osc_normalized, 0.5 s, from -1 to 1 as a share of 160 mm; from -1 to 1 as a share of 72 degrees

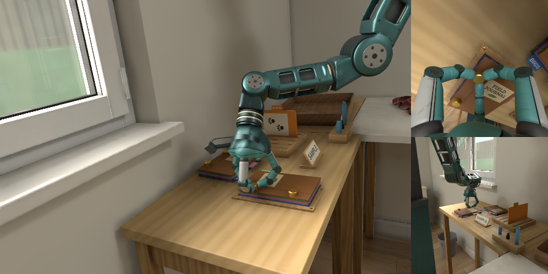R 513 109 22, 0 0 -100, -35 -94 0, 17, tips 0 -17 135, 14 8 134, -15 9 135. Base. Camera 509 811 374, 14 -95 -28, -99 -11 -12

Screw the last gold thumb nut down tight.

[-0.001, 0.002, -0.001, 0.003, 0.001, -0.237, 0.71, 0.000, -0.056, 0.027, 0.059, 0.030, 0.037, -0.068, 0.036, 0.045, 0.000, 0.000, 0.000]
